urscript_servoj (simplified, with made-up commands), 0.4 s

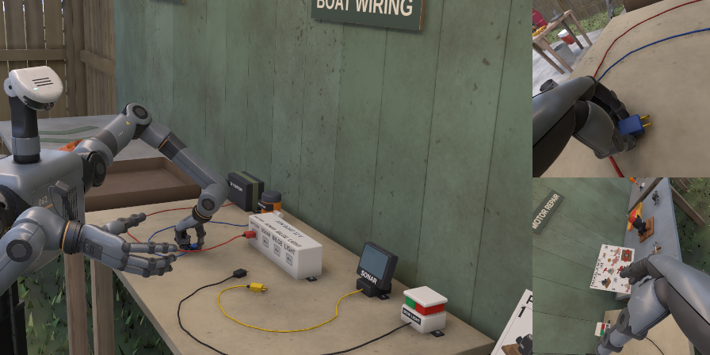R joints -4 46 36 133 -110 60 -77, 492 -256 383, 60 80 -1, 75 -57 -33, 96, tips 17 -13 122, 29 106 123, 6 107 125, -18 107 121. L joints 11 111 -51 99 -86 83 -3, 263 565 19, 6 18 -98, 99 -12 4, 24, tips 17 -24 124, 25 -64 125, 6 -64 125, -13 -40 67. Torso joints 779. Base. Camera 991 -1384 858, -23 93 -28, 97 25 3
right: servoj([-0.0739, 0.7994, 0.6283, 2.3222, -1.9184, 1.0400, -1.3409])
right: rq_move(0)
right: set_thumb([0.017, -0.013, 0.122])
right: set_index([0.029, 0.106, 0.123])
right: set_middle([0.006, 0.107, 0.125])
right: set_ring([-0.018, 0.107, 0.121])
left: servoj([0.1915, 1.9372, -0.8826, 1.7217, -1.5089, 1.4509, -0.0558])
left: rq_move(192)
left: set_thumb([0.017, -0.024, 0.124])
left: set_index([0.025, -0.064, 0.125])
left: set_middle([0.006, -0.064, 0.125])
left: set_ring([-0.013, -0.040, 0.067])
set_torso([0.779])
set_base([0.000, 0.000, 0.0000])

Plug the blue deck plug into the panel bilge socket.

right: servoj([-0.0731, 0.8000, 0.6277, 2.3222, -1.9190, 1.0402, -1.3400])
left: servoj([0.1914, 1.9361, -0.8827, 1.7210, -1.5097, 1.4499, -0.0552])
left: rq_move(244)
left: set_thumb([0.022, -0.065, 0.107])
left: set_index([0.024, -0.045, 0.117])
left: set_middle([0.006, -0.044, 0.115])
left: set_ring([-0.013, -0.040, 0.062])
set_base([0.000, 0.000, 0.0005])
